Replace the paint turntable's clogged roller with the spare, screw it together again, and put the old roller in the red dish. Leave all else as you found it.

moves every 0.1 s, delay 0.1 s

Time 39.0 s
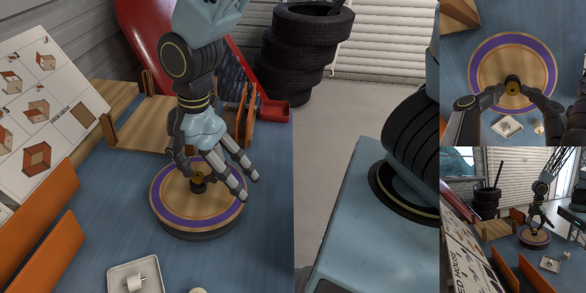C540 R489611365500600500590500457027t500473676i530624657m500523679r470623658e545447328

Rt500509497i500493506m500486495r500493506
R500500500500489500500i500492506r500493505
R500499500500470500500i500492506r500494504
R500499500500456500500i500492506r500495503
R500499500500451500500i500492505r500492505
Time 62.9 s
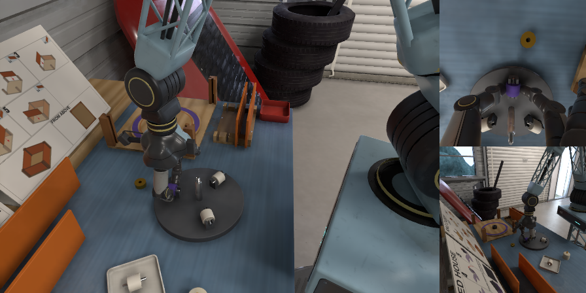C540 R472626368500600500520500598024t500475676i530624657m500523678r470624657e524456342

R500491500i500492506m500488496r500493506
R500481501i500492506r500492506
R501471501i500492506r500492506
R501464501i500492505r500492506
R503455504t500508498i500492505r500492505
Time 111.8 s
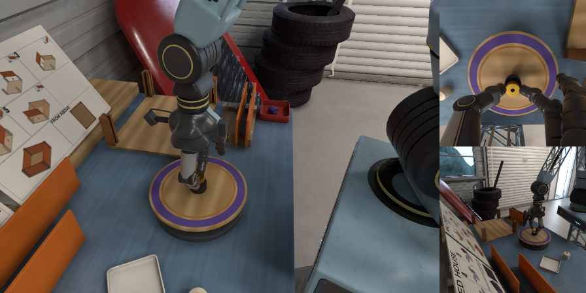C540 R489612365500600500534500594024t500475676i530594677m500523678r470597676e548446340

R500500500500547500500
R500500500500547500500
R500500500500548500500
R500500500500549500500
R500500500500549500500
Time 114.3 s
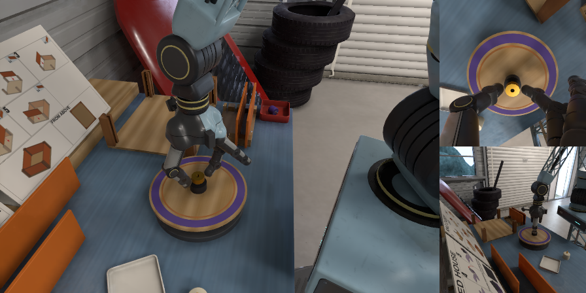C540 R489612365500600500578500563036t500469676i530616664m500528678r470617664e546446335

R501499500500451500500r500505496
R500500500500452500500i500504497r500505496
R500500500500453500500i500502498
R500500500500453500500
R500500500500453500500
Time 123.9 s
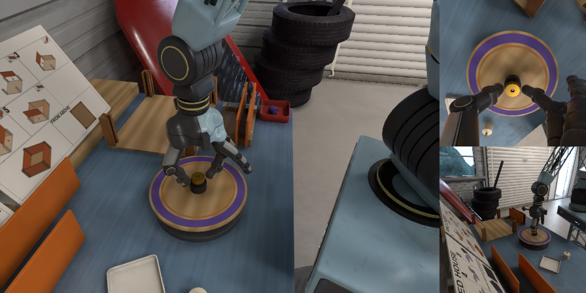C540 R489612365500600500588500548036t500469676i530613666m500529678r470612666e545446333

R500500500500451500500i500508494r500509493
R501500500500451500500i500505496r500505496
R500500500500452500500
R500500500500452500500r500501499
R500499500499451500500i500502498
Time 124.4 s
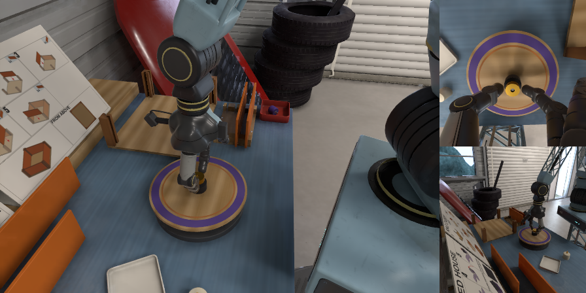C540 R489612365500600500519500598036t500469676i530623659m500529678r470624657e546446338

R500499501499451500500
R500500501500451500500
R500500500500451501500
R500500500500451500500
R501500500500452500500
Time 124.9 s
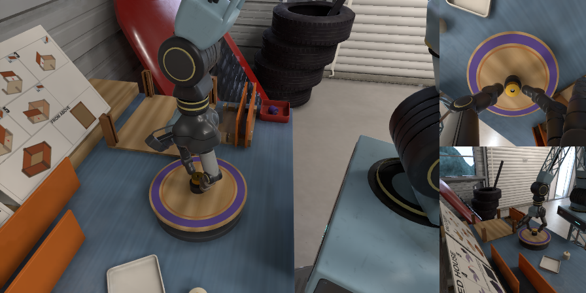C540 R489612365500600500435500576036t500469676i530623659m500529678r470624657e548446343

R500500500500452500500
R500500500500451500500
R500500500500451500500
R500500500500452500500
R501500500500452500500
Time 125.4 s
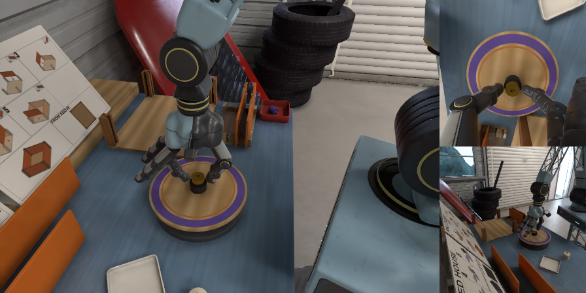C540 R489612365500600500400500499036t500469676i530623659m500529678r470624657e550446348

R501500501500451500500
R500500500500451500500
R500500500500451500500
R500500500500451500500
R500500501500452499500
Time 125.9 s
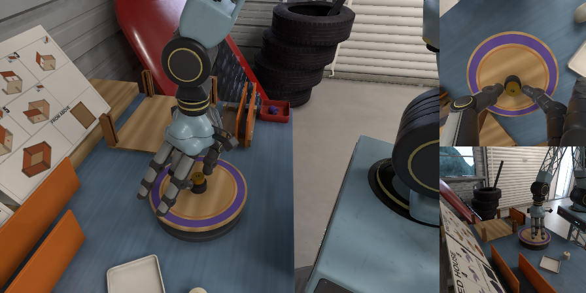C540 R489612364500600500438500422036t500469676i530623659m500529678r470624657e551446353

R500499500500452500500
R500500500500451500500
R500500500500451500500
R500500500500451500500
R500500500500451500500
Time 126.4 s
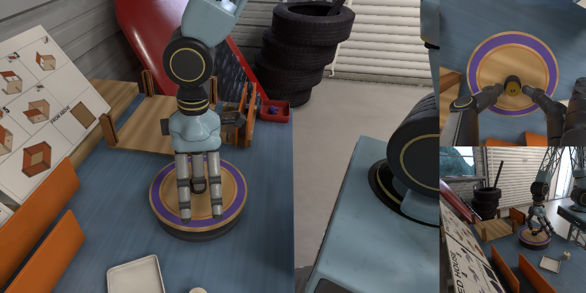C540 R489612365500600500521500402036t500469676i530623659m500529678r470624657e553446359

R501500500500451500500
R500500500500450500500
R500500500500449500500
R500500500500449500500
R500500500500459500500
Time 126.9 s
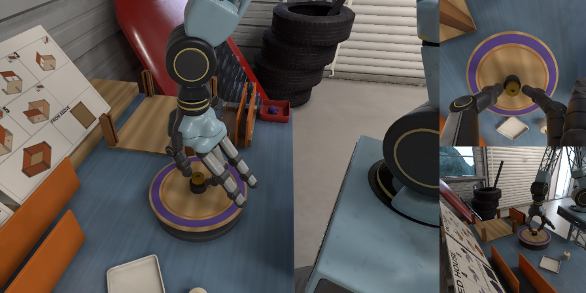C540 R489612365500600500590500456036t500469676i530623659m500529678r470624657e555448367

R500500500500478500500
R500500500
hold
hold
Rt500503500i500502498m500496500
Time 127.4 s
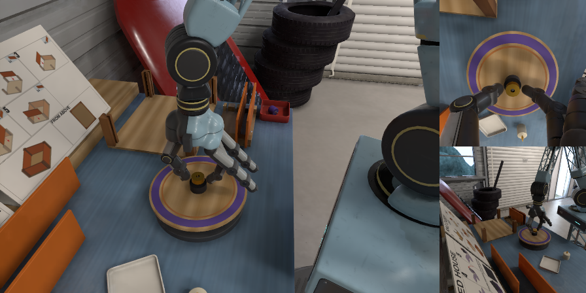C540 R489612365500600500599500484036t500469676i530623659m500529678r470624657e556449371

Rt500505500m500494500
Rt500505500
Rt500505500m500494500
Rt500505500m500499500
Rt500506498i500502498m500490496r500498502
Rt500512495i500498501m500479491r500493506
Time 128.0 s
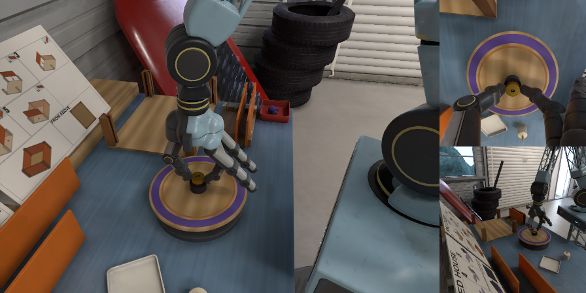C540 R489612365500600500599500483027t500474676i530622660m500524679r470624657e556449371

Rt500518492i500494504m500470486r500493506
R500500500500509500500i500493505m500471488r500492506
R500499500500528500500t500518493i500495504r500492506
R500499500500544500500i500498501r500492506
R500499500500550500500r500492505
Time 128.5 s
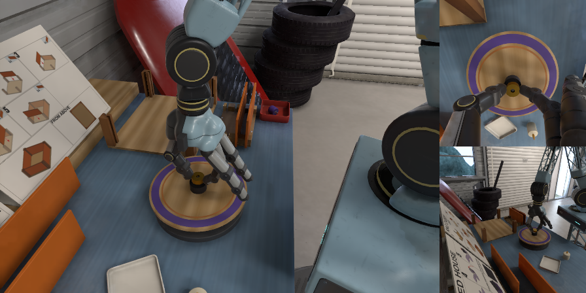C540 R489612365500600500591500459023t500476675i530609670m500522678r470613666e555448369

R500499500500551500500i500499500r500492505
R500499500500550500500i500495503r500492505
R500500500500549500500i500493504r500492505
R500499500500548500500
R500499500500548500500i500495502m500471488
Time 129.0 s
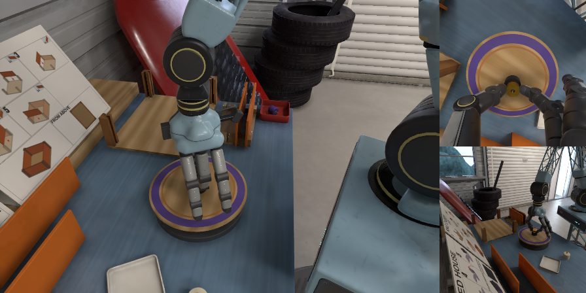C540 R489613365500600500524500403023t500476675i530603673m500522678r470601674e553447361

R500500500501548500500i500496502
R500500500501549500500i500496502
R500499500500549500500i500495502
R500499501500548500500
R500500501500548500500
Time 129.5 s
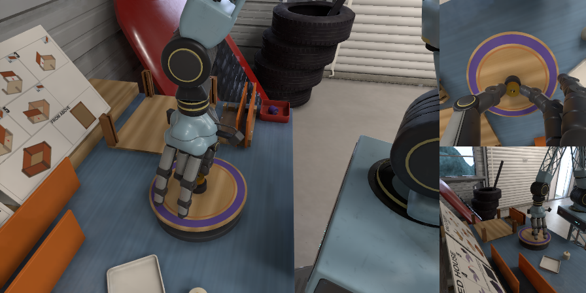C540 R489612364500600500441500419023t500476675i530596676m500522678r470599675e551446355

R500500500500548500500
R500499501500549500500
R500500501500549500500
R500500501500548500500
R500499501500548500500
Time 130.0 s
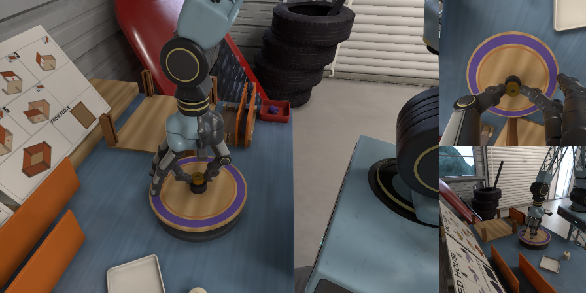C540 R489613364500600500400500494023t500476675i530595676m500522678r470599675e550446350

R500500500500549500500
R500500501500549499500
R500500501500548499500
R500500501500548500500
R501500500500548500500
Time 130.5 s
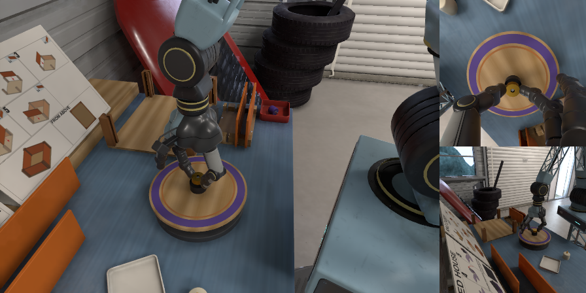C540 R489613365500600500431500572023t500476675i530595676m500522678r470599675e548446345

R501500500500549500500
R500500500500549500500
R501500500500548500500
R501500500500548500500
R500500500500547500500
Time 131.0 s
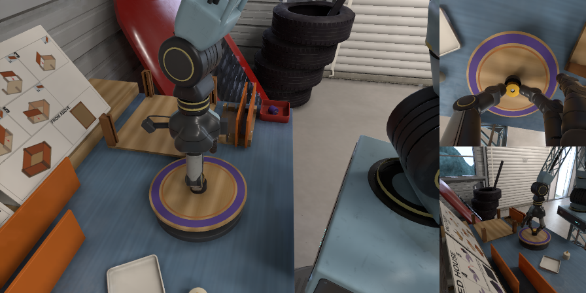C540 R489613365500600500511500599023t500476675i530595676m500522678r470599675e547446340

R500500500500542500500
R500500500500536500500
R501500500500532500500
R501500500500531500500
R500500500499531500500
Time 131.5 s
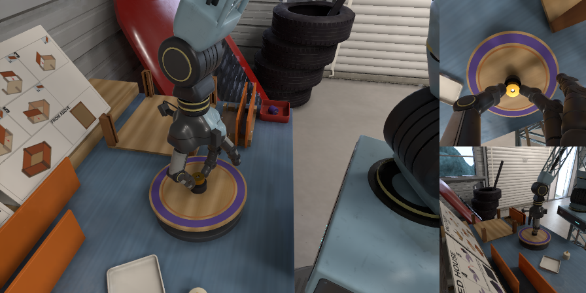C540 R489613365500600500572500569023t500476675i530595676m500522678r470599675e546446336

R500500500499531500500
R500500500500531500500
R500500500500531500500
R500500500500532500500
R500500501500530500500
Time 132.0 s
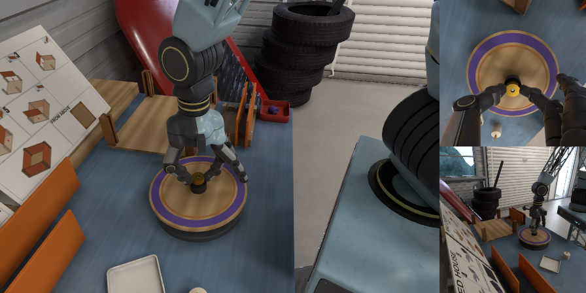C540 R489613364500600500598500521023t500476675i530595676m500522678r470599675e544447332

R500500500500520500500
hold
hold
hold
R500500500
hold
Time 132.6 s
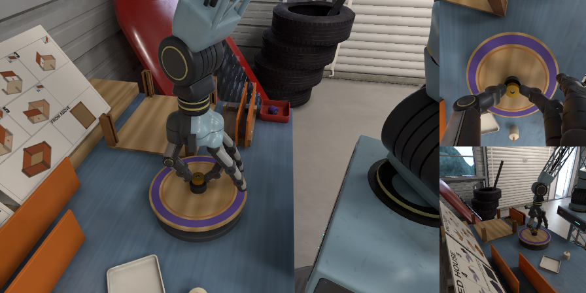C540 R489613365500600500600500497023t500476675i530595676m500522678r470599675e543447330

hold
hold
R500500500
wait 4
R500500500
hold
hold
hold
R500500498t500511496m500483494
R500500496t500502499m500497499
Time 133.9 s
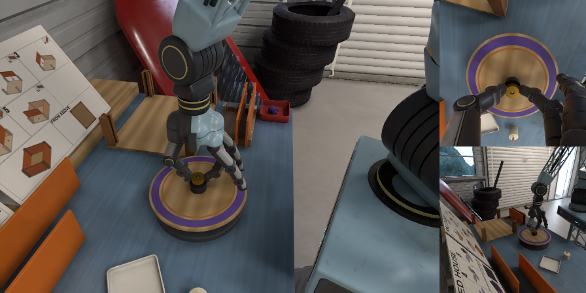C540 R489613366500600500600500498022t500476675i530595676m500521678r470599675e543447330

R500499496500500500500t500499500m500501500
hold
Rt500499500
R500498500m500500499
R500491500t500496500m500503500
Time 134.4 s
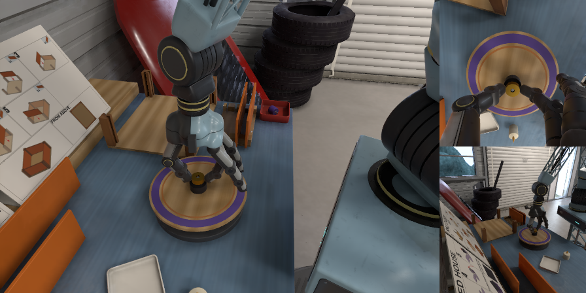C540 R489612365500600500600500498027t500473675i530595676m500524678r470599675e544447329

R500481500t500491500i500514493m500509500r500511493
R502469500t500488500i500517491m500512500r500518488
R504461499t500488500i500516490m500512500r500519487
R509458497t500488500i500515489m500511500r500514489
R513458496t500489500i500513490m500510500r500509493
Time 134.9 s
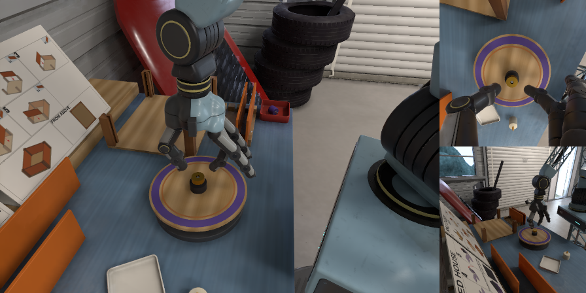C540 R490601364499600500600501498050t500462676i530610668m500535678r470615665e557443331

R518461494t500488500m500511500
R521465493t500491500i500505496m500509500r500503498
R520474493
R516482495
R508492497i500501499r500501499
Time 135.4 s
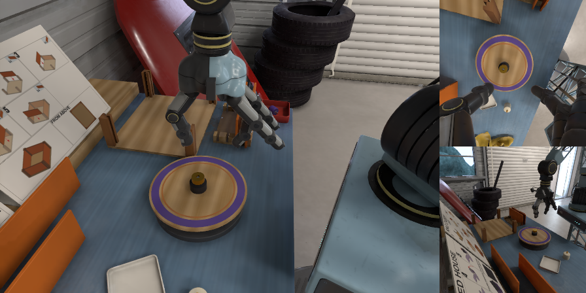C540 R499582361499600500600501498078t500448676i530624658m500549678r470624658e586439340

R503497499
Rr500502498
hold
hold
hold
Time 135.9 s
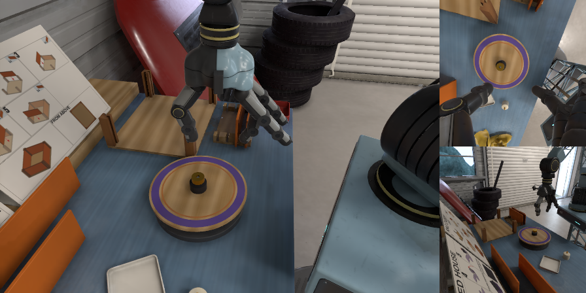C540 R501580361500600500600500498079t500447676i530625657m500550678r470623659e590439342

hold
hold
Rr500503497
hold
hold
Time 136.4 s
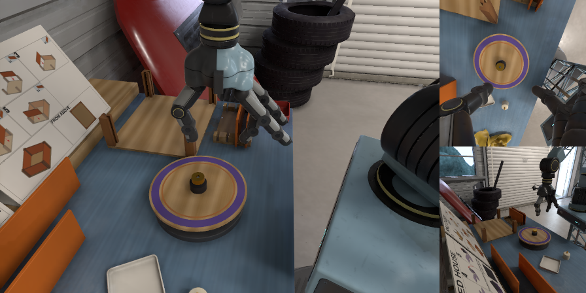C540 R501580361500600500600500498079t500447676i530625657m500550678r470623659e590439342

hold
hold
hold
hold
hold
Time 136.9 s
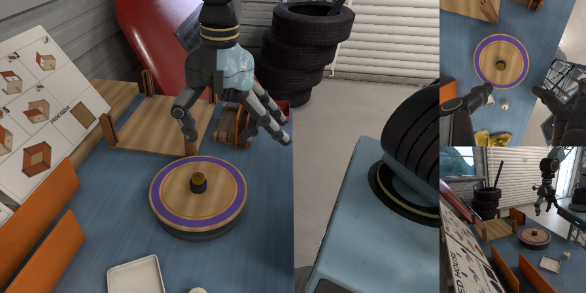C540 R501580361500600500600500498079t500447676i530625657m500550678r470623659e590439342

done
